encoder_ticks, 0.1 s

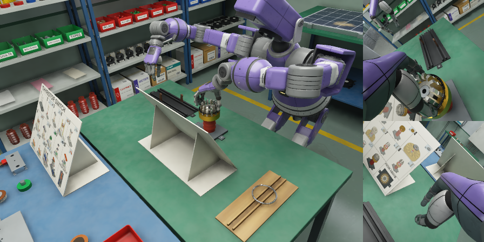R joints 146 96 -93 104 103 -74 -16, 436 -437 203, 0 0 -100, 91 42 0, 11, tips 15 29 124, 15 66 126, 7 44 74, -10 40 66. L joints 141 16 -102 115 91 -40 21, 373 -140 141, 1 -1 -100, -13 99 -1, 75, tips 15 -3 125, 21 -95 126, 4 -92 124, -13 -97 122. Torso joints 338. Base. Camera 1094 594 794, -49 -65 -58, -76 64 -7
3707,3145,988,3234,3218,1201,1868,11,15,29,124,15,66,126,7,44,74,-10,40,66,3654,2228,888,3361,3079,1587,2282,75,15,-3,125,21,-95,126,4,-92,124,-13,-97,122,338,0,0,2048

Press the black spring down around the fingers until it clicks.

3705,3144,986,3230,3219,1203,1865,10,15,29,124,15,66,126,6,44,74,-10,40,66,3652,2222,870,3358,3072,1599,2285,96,15,12,122,21,-101,126,4,-106,125,-13,-103,122,338,0,0,2048
